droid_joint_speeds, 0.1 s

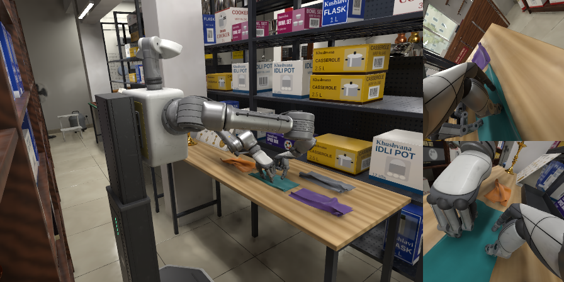R joints 70 44 -82 77 126 -58 -56, 623 -131 17, -26 1 -97, 0 100 1, 22, tips 14 25 134, 17 78 136, 7 47 80, -11 43 71. L joints 70 27 -94 103 39 -35 19, 545 -132 16, 26 -2 -97, 0 100 -2, 21, tips 14 -24 134, 16 -77 135, 7 -47 81, -11 -43 71. Torso joints 729. Base. Camera -341 -1040 597, 51 81 -28, 84 -54 -6

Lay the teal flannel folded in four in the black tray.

[-0.01, -0.01, 0.02, -0.05, 0.01, -0.03, -0.03, 0.82, -0.001, 0.017, -0.005, 0.000, -0.021, 0.000, 0.000, 0.000, 0.000, 0.000, 0.000, 0.000, 0.00, 0.00, 0.00, -0.01, 0.01, 0.01, -0.01, 0.81, -0.003, -0.009, -0.001, 0.000, 0.021, 0.000, 0.000, 0.000, 0.000, 0.000, 0.000, 0.000, -0.001, 0.000, 0.000, 0.00]
